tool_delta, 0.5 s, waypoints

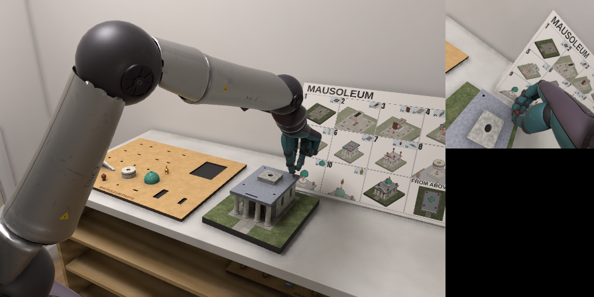R 173 375 765, 3 100 1, 56 -2 83, 4, tips 15 37 124, 24 56 125, 6 56 125, -10 43 56, -22 42 51. Base. Camera 486, 0 40 92, 100 0 0

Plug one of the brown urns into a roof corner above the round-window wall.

R500500507500498500496t501511497i499494498m500495498r500500500l500500500 B500500500
